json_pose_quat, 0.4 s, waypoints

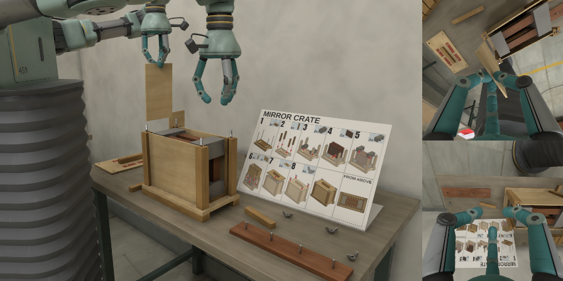R 596 -93 1160, 0 0 -100, -34 94 0, 41, tips 0 -28 146, 25 14 146, -25 14 147. L 397 205 1229, 0 0 -100, 75 -66 1, 1, tips 0 10 146, 7 -5 145, -5 -5 146. Base. Camera 603 -849 1261, -4 96 -26, 100 4 -1
{"right": {"position": [0.596, -0.093, 1.160], "rotation": [0.002, -0.173, 0.985, 0.001], "gripper": 0.041, "thumb": [0.000, -0.028, 0.146], "index": [0.025, 0.014, 0.146], "middle": [-0.025, 0.014, 0.147]}, "left": {"position": [0.397, 0.205, 1.229], "rotation": [0.003, 0.910, 0.414, 0.001], "gripper": 0.001, "thumb": [0.000, 0.010, 0.146], "index": [0.007, -0.005, 0.145], "middle": [-0.005, -0.005, 0.146]}, "base": [0.000, 0.000, 0.000]}

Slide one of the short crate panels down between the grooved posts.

{"right": {"position": [0.596, -0.092, 1.160], "thumb": [0.000, -0.029, 0.146]}, "left": {"position": [0.397, 0.206, 1.202], "rotation": [0.023, 0.910, 0.414, 0.015], "gripper": 0.000, "thumb": [0.000, -0.001, 0.140], "index": [-0.004, 0.002, 0.138], "middle": [0.004, 0.002, 0.140]}}
